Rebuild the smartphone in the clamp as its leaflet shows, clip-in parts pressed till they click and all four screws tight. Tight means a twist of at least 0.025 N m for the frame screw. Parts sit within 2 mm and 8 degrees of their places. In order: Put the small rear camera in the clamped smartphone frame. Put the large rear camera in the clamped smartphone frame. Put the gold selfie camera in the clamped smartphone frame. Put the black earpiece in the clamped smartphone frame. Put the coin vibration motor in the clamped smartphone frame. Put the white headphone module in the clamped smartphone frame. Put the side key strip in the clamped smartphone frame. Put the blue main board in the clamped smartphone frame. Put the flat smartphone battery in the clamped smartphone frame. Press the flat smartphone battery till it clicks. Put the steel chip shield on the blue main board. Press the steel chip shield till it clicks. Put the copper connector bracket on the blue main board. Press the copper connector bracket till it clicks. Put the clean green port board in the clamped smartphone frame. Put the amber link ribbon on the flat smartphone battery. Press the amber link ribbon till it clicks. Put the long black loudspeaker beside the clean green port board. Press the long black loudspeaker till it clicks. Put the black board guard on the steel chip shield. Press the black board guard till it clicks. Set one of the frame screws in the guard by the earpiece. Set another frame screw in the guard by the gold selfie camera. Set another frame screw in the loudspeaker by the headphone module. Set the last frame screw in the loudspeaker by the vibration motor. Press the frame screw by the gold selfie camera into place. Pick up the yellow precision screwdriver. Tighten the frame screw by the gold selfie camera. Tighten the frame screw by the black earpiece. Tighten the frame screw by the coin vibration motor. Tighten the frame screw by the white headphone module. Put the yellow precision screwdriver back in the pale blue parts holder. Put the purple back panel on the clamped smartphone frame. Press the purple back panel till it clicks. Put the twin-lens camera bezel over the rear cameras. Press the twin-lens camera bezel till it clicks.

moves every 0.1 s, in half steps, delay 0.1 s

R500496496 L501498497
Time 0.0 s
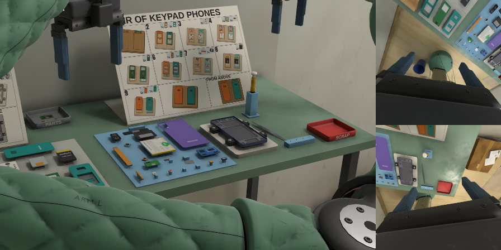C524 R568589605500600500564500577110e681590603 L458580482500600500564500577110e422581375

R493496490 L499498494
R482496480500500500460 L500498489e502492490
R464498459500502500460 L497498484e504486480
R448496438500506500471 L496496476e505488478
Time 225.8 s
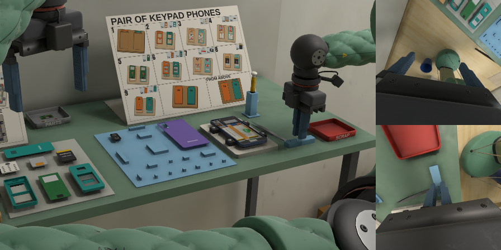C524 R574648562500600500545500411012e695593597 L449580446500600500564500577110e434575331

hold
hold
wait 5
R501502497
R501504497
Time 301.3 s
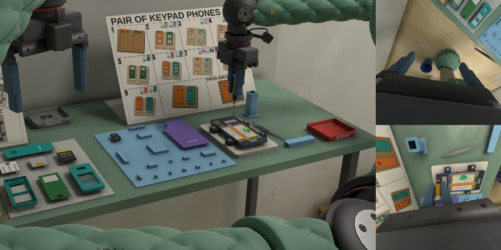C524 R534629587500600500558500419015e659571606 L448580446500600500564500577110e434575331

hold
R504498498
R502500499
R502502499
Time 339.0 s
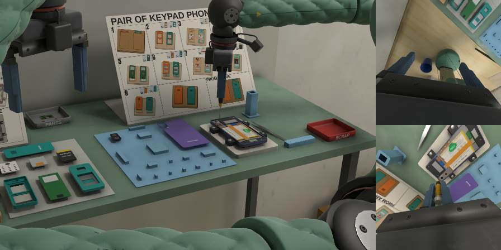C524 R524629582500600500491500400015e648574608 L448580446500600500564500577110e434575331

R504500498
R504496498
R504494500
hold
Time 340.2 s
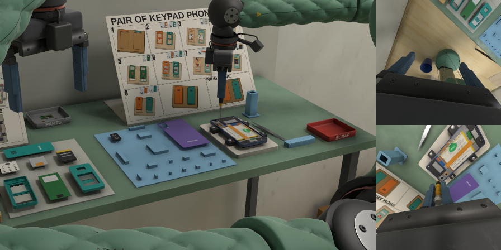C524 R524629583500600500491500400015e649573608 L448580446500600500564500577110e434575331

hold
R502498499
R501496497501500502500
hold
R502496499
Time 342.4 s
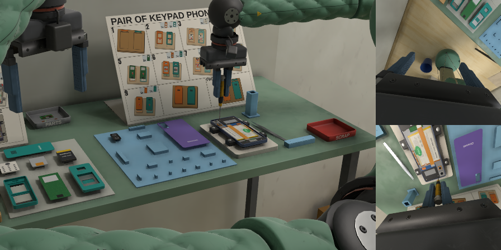C524 R524629582499600501406499466015e649569607 L448580446500600500564500577110e434575331

hold
hold
R502500499
R503496501499500498500
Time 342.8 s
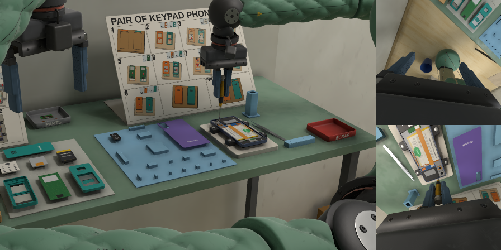C524 R524629582499600501406499466015e649569607 L448580446500600500564500577110e434575331

R503494501
hold
hold
R501498497
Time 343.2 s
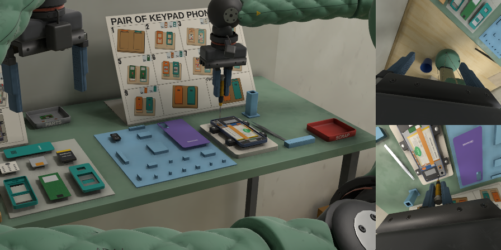C524 R524629583500600500406500466015e649569607 L448580446500600500564500577110e434575331

R501500497
R502502499
hold
hold
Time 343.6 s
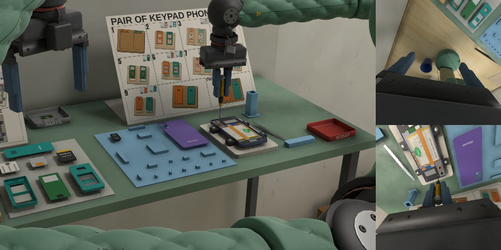C524 R524629583500600500406500466015e649569607 L448580446500600500564500577110e434575331

R502502499
R502504499500508500500
R502504499500542500500e488492499
R502504499500578500500
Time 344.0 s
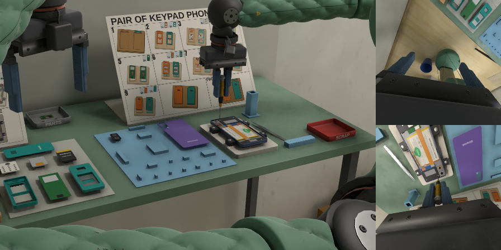C524 R524629582500600500404500472015e648568606 L449580446500600500564500577110e434575331

R503504501500598500500e488486497
R503504501500600500500
R504504500500600500500e489486496
R504504500500592500500
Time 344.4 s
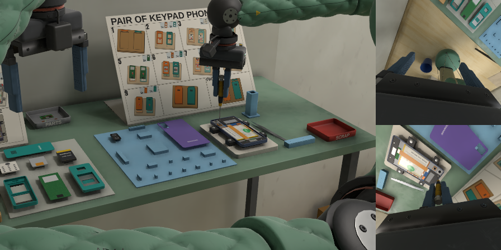C524 R524629582500600500414500550015e648565605 L448580446500600500564500577110e434575331

R503504501500558500500
R502504499500520500500
hold
hold
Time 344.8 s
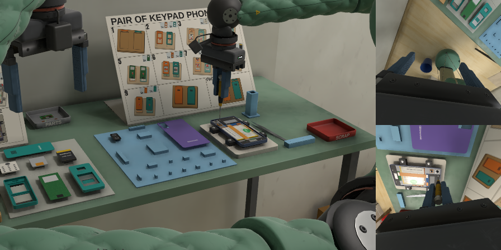C524 R524629583500600500430500571015e648564605 L448580446500600500564500577110e434575331

hold
hold
R504498500
R504494500500492500500
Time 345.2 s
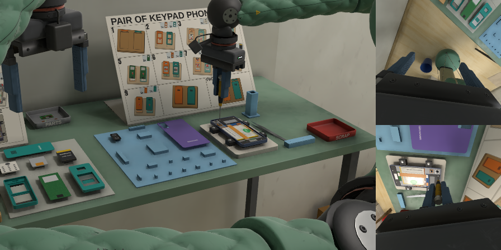C524 R524629582500600500430500571015e648564605 L448580446500600500564500577110e434575331

R502494499500454500500e490504502
R502494499500412500500
R504496498500394500500e490516507
R502496499500390500500
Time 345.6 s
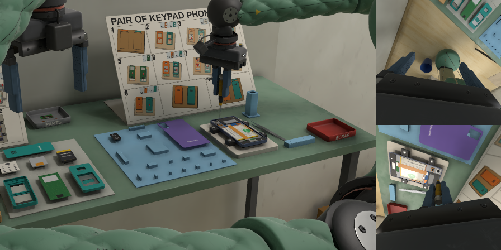C524 R524629583500600500406500534015e649566606 L448580446500600500564500577110e434575331

R502496499500392500500
R502498499500392500500e490518507
R502498499500392500500
R502498499500390500500e492516506
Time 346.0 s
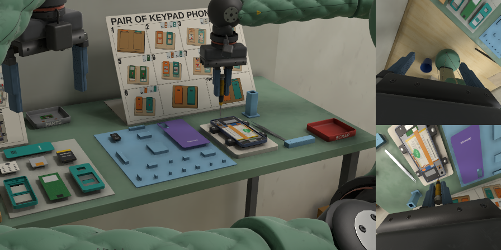C524 R524629583500600501417500445015e649570607 L448580446500600500564500577110e434575331

R502498499498390501500
R501496497498392501500e492516506
R504498498500390500500
R502498499500392500500e487514506
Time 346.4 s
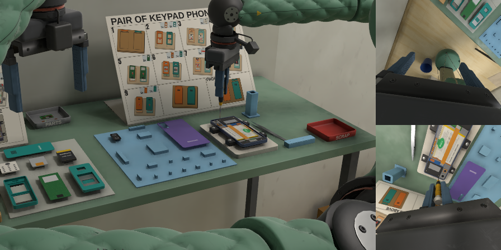C524 R524629583500600500486500401015e649573608 L448580446500600500564500577110e434575331

R502500499500392500500
R502496499500392500500e489514505
R502498499500392500500
R502498499500390500500e489514505
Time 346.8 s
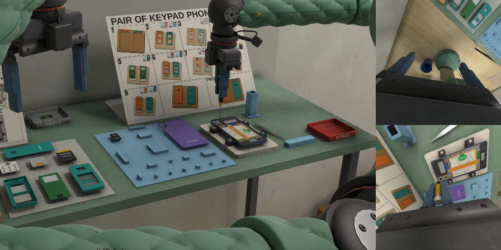C524 R524629583500600500563500422015e648576609 L448580446500600500564500577110e434575331

R502498499498392501500
R502498499498390501500e491512504
R502498499500390500500
R502496499500390500500
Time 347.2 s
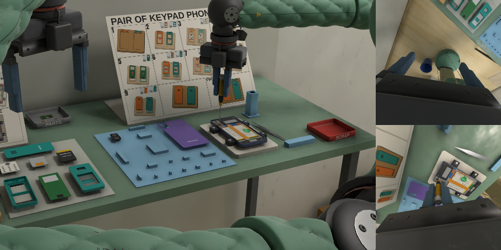C524 R524629583500600499600500493015e648579609 L448580446500600500564500577110e434575331

R502498499500390500500e486512504
R502498499500390500500
R501496497500392500500e486510504
R502498499500392500500
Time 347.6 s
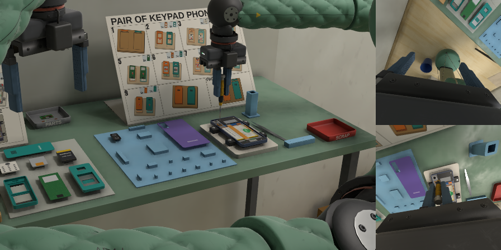C524 R524629583500600499578500562015e647581610 L448580446500600500564500577110e434575331

R502498499500392500500e488510503
R502498499500392500500
R502496499500394500500
R502498499500424500500e490506502
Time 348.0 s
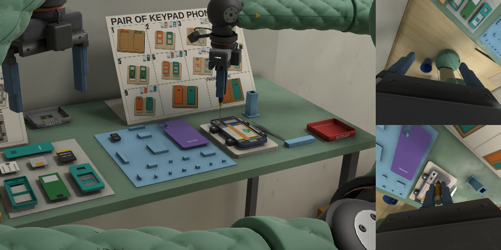C524 R524629583501600500507500600015e647584611 L448580446500600500564500577110e434575331

R502496499500470500500
hold
hold
R502500499501498502500
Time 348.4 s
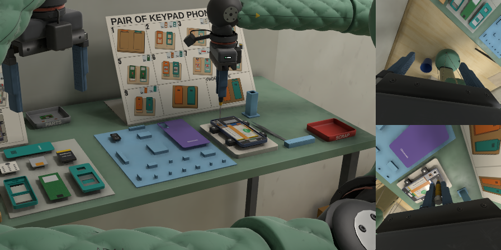C524 R524629583501600500484500599015e647584610 L448580446500600500564500577110e434575331

R501502497
R501502497502500499500
R502500499
R502500499500500500500
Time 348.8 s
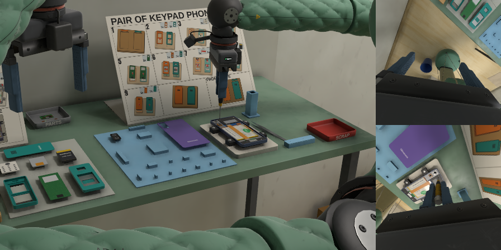C524 R524629582501600501483499599015e646584610 L448580446500600500564500577110e434575331

hold
hold
hold
R502502499
R502504499500506500500
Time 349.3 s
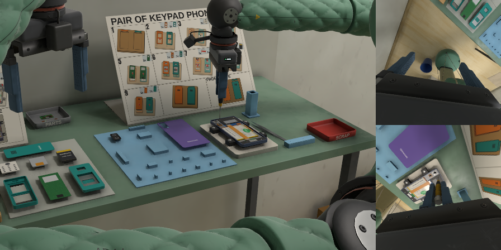C524 R524629582501600501483500599015e647584610 L448580446500600500564500577110e434575331

R502506499500542500500
R502506499500580500500
R502506499498598501500e496494500
R503506501498602501500
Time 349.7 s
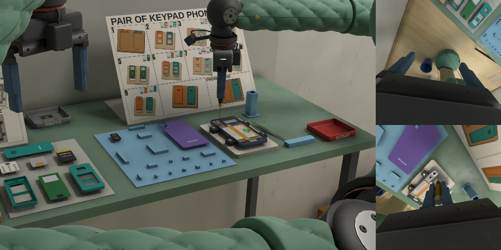C524 R524629582501600500523499597015e647583610 L448580446500600500564500577110e434575331

R504506500500600500500
R504506500500592500500e497494499
R504506500500558500500
hold
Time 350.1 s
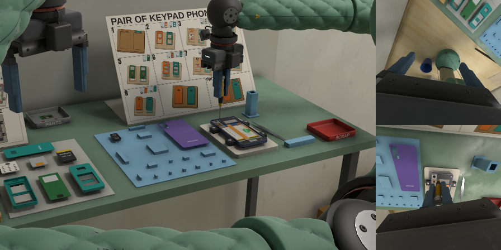C524 R524629582500600499580500560015e647581610 L448580446500600500564500577110e434575331

R502504499
hold
hold
hold
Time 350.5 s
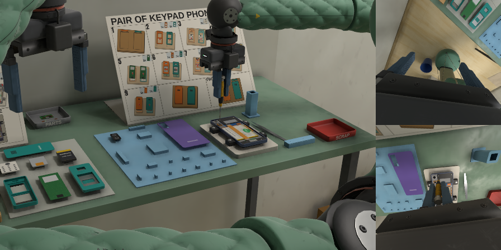C524 R524629582501600500582500557015e647581610 L448580446500600500564500577110e434575331

R502504499500546500500
R503504501501592502500e496496500
R503504501501608502500
R503504501500610500500e493492499
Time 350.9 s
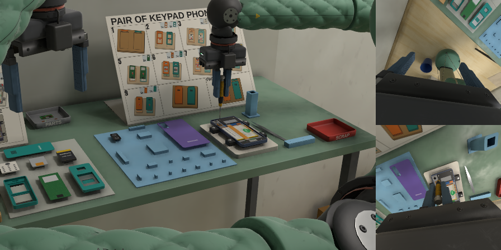C524 R524629582500600500599500516015e648580610 L448580446500600500564500577110e434575331

R502504499500608500500
R504504498501608502500e495492498
R504504498501578502500
R502504499498534501500
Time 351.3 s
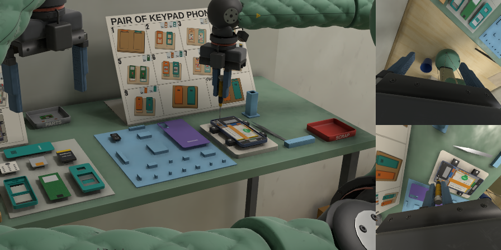C524 R524629582499600500578501438015e648578609 L448580446500600500564500577110e434575331

R502504499
R502504499500500500500
hold
R502502499
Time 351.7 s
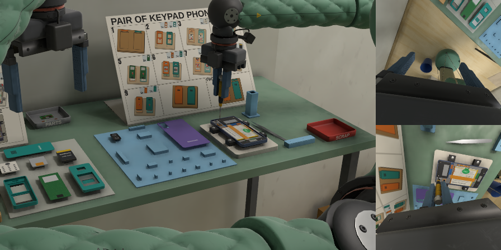C524 R524629582500600500576500435015e648577609 L448580446500600500564500577110e434575331

R502492499
R506484493500492500500
R515482474500466500500
R521486458500438500500e498500501
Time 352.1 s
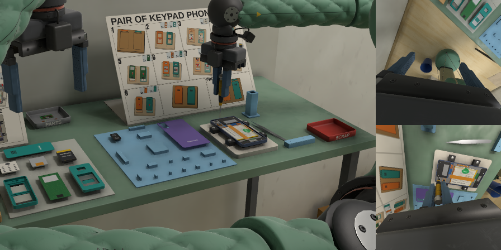C524 R525628581500600500580500440015e649577609 L448580446500600500564500577110e434575331

R523492454500418500500e498502501
R522496455500402500500e496506502
R522498455498396501500e495512502
R522498455497396499500e493512503
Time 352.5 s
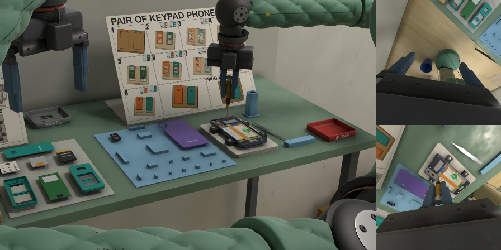C524 R529627571499600500600501501015e650578609 L449580446500600500564500577110e434575331

R521498453499394498500e492514506
R522498455500396500500e488512503
R523498454500394500500e493510503
R523498454500394500500e490508502
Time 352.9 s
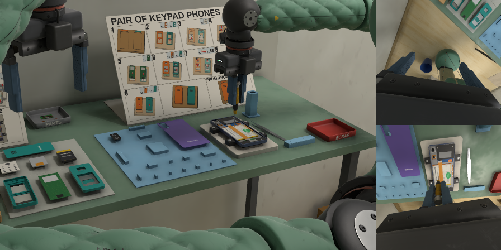C524 R534627560500600500561500579015e650580609 L448580446500600500564500577110e434575331

R522498455499396498500e486508504
R521498458499408498500e486508504
R518500461500432500500e488506503
R512500473500464500500
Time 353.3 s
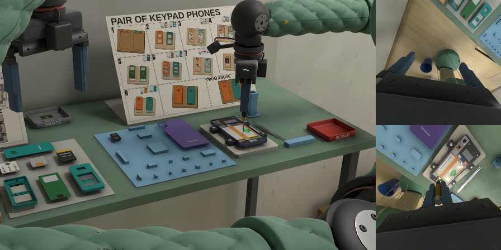C524 R538627551500600500498500600015e649581610 L448580446500600500564500577110e434575331

R508502483500484500500
R505504491
hold
R504500498
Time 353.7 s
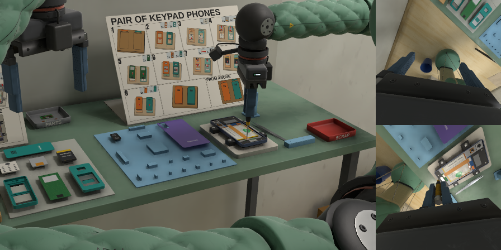C524 R539628549501600500491500600015e648582610 L448580446500600500564500577110e434575331

hold
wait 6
R502500499
R502504499
R502504499
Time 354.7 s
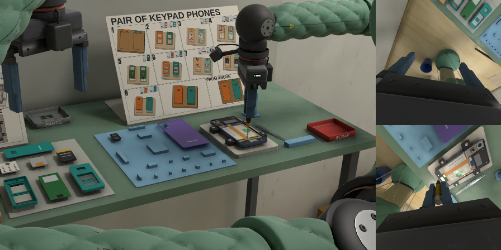C524 R539629549501600500491500600015e648582610 L448580446500600500564500577110e434575331

R502502499
hold
hold
hold
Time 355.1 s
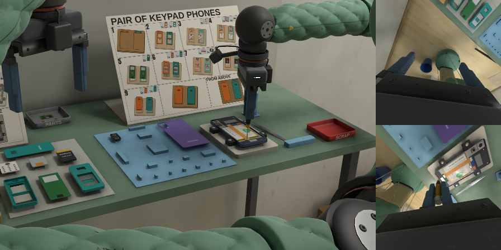C524 R539629549501600500491500600015e648582610 L448580446500600500564500577110e434575331

R502500499
R502502499
R502504499498506501500
R502506499498546501500
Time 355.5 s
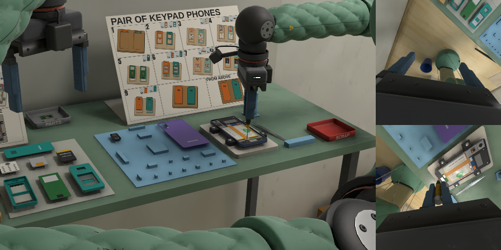C524 R539629549500600500493500600015e648582610 L448580446500600500564500577110e434575331

R502506499498588501500e499494498
R502506499498606501500
R502504499500612500500e499488498
R504504498500612500500
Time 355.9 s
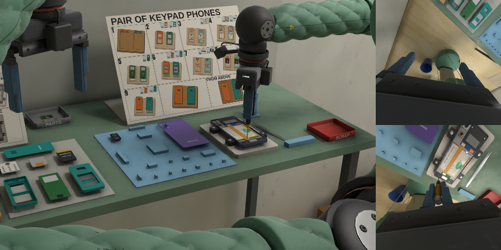C524 R539629549500600500562500579015e649580609 L448580446500600500564500577110e434575331

R504506498498610501500e501490497
R504506500498610501500
R503504501498612501500e498490496
R502504499500612500500
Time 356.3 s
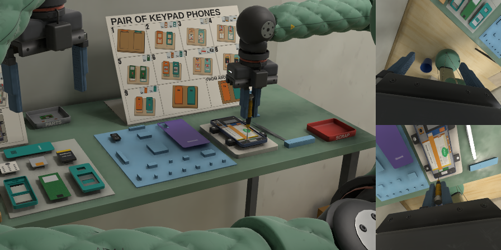C524 R539629549499600499600501506015e651577608 L448580446500600500564500577110e434575331

R502506499500610500500e497488497
R504506498500610500500
R504504498500610500500e495488498
R502504499500612500500
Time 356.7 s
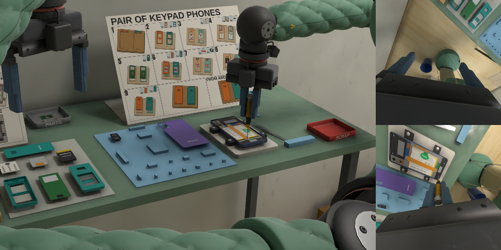C524 R539629549499600500578501438015e651573607 L448580446500600500564500577110e434575331

R503506501498610501500e498486496
R504504500501612502500
R504504498501610502500e494486496
R502504499500612500500
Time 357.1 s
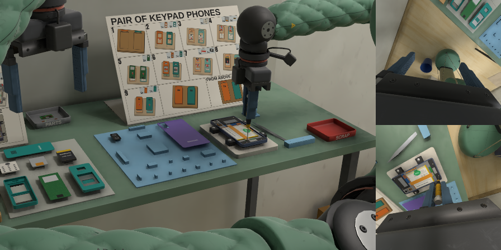C524 R539629549499600501506501400015e652569606 L448580446500600500564500577110e434575331

R502504499500610500500e489484496
R502504499500610500500
R502504499501612502500e496482495
R502504499501612502500
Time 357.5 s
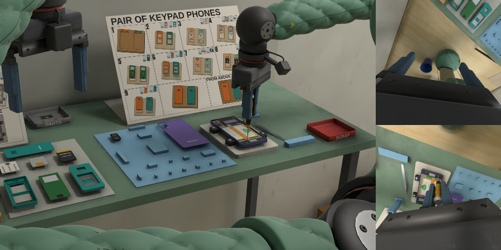C524 R539629549500600501431501428015e651565605 L448580446500600500564500577110e434575331

R502504499499612503500e495480494
R502504499498612501500
R504504500500612500500e495482494
R504504498500612500500
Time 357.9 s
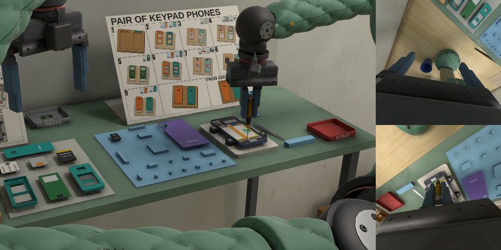C524 R539629549501600501401500515015e652560603 L448580446500600500564500577110e434575331

R504504498500610500500e492480493
R503504501500612500500
R503504501498578501500
R502504499500534500500
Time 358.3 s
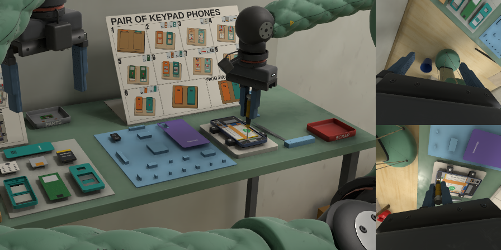C524 R539629549501600500436500577015e652557602 L448580446500600500564500577110e434575331

hold
hold
R504498500
R504494500501492502500e497496499
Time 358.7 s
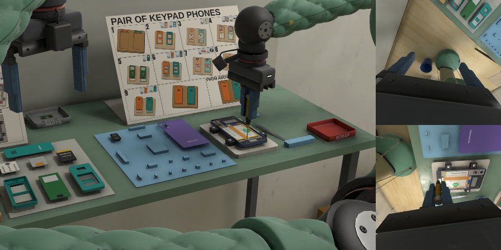C524 R539629549501600500439500579015e652556601 L448580446500600500564500577110e434575331

R503494501501454502500e495504502
R502494499500412500500
R502498499500394500500e490524511
R502498499500392500500
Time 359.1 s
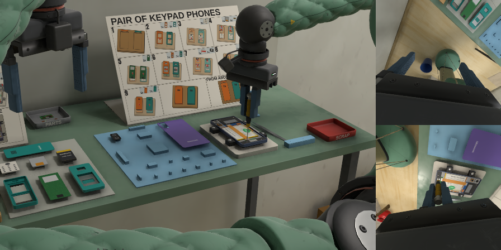C524 R539629549500600501411500545015e652559603 L448580446500600500564500577110e434575331

R502498499500390500500e492524510
R502500499500390500500
R502498499500390500500e493522510
R504498498500390500500
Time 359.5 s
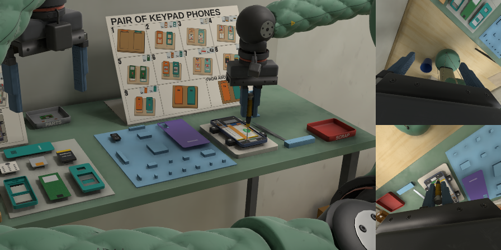C524 R539629549500600501407500464015e652564604 L448580446500600500564500577110e434575331

R504498498500390500500e493520508
R502498499500390500500
R502498499500392500500e493520508
R502498499500390500500
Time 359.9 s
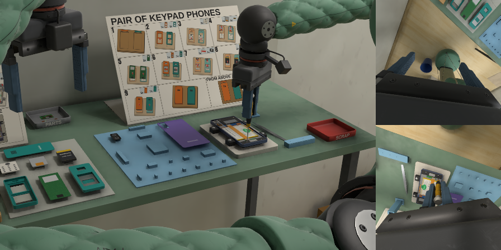C524 R539629549499600501474500403015e652568606 L448580446500600500564500577110e434575331

R502496499500390500500e493520508
R502498499500392500500
R502498499498388501500e492520506
R504500498499390498500
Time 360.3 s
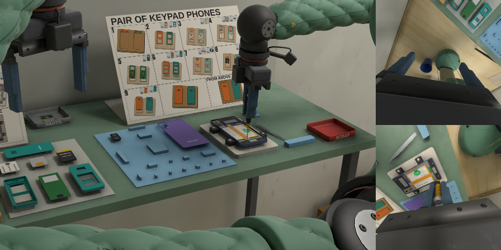C524 R539629549499600500546500411015e651573607 L448580446500600500564500577110e434575331

R502498499500392500500e489516505
R502498499500390500500
R502496499500390500500e490518507
R504498498500390500500
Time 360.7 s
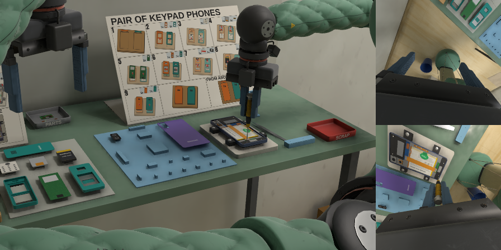C524 R539629549500600499599500484015e651576608 L448580446500600500564500577110e434575331

R502498499500390500500e490518507
R502498499500392500500
R502498499500392500500e489514505
R504500500499390498500
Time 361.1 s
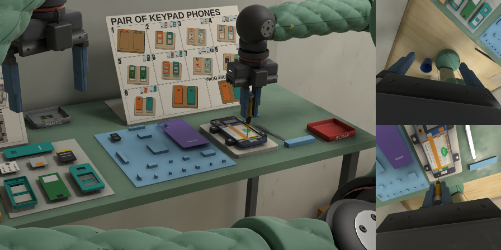C524 R539629549500600499584500554015e650580609 L448580446500600500564500577110e434575331

R502498499500388500500e489514505
R502498499500392500500
R502496499500392500500e486514504
R502498499500424500500
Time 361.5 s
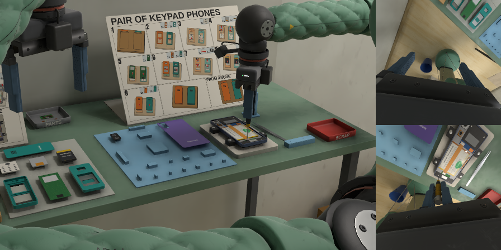C524 R539629549501600499515500599015e648582610 L448580446500600500564500577110e434575331

R502498499500468500500
hold
hold
R502498499
